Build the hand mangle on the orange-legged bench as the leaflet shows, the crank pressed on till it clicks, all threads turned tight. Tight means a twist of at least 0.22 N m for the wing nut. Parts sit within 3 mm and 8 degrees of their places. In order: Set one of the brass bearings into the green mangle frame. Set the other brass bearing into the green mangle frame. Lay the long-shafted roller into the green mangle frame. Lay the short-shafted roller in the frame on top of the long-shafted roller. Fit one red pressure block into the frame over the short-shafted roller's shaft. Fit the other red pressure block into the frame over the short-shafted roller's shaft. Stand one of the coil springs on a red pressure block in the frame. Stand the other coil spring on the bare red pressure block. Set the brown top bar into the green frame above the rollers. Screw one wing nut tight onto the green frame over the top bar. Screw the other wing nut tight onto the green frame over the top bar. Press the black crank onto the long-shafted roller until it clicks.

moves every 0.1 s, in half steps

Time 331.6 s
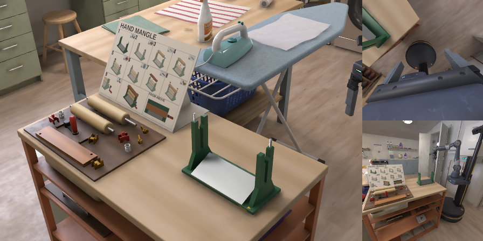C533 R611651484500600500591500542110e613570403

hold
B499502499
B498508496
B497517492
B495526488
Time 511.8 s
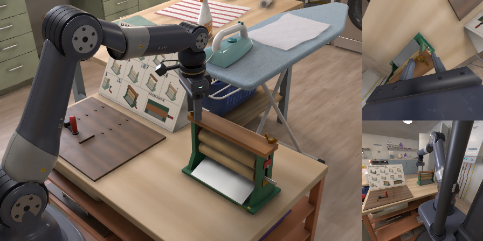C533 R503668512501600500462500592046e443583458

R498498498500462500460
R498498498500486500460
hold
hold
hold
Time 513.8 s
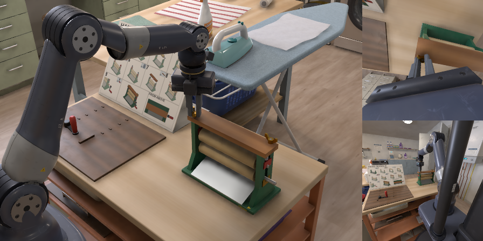C533 R503668512501600500593499464013e443583458

R498500496502608500500
R498500498500606500500
R498500498500606500500
R498500498502606500500
R498500498502606500500
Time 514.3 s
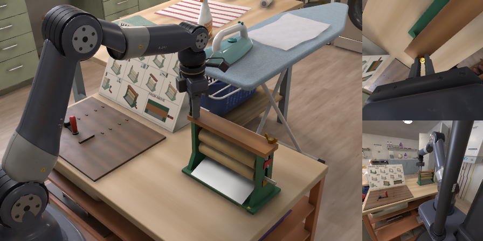C533 R503668512501600500521500402013e442583458

R498500498502606500500
R498500498502606500500
R498500498502606500500
R498500498502606500500
R498500498502608500500
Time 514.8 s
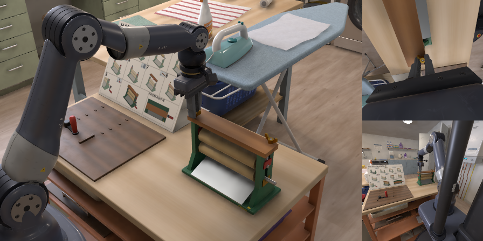C533 R503668512501600500429501430013e442583458

R498500498502606500500
R498500498502606500500
R498500498502606500500
R498500498502606500500
R498500498502606500500
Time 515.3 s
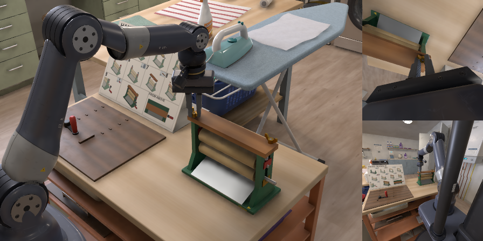C533 R503669512501600500402501521013e443583458

R498500498502598498500
R498500498502562498500
R500500498500522500500
R500500498500504500500
hold
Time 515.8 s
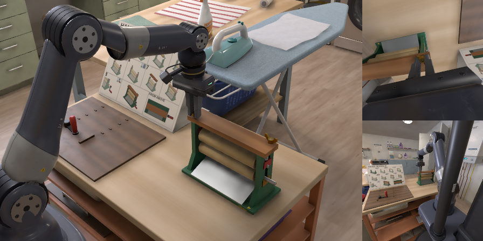C533 R503669512501600500423501564013e443583458

R500500498500494500533
R500500498500464500500
R500498498500430500500
R498498498500408500500
R498498500500394500500
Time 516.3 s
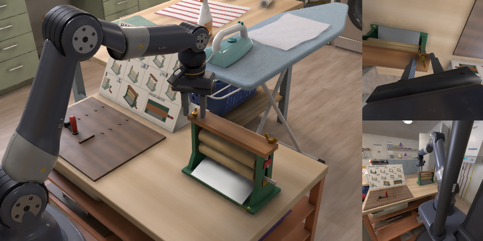C533 R503669511501600500403501524044e443583458

R500498500500390500500
R500498498498390500500
R500498498498390500500
R498498498500390500500
R498498498500388500500
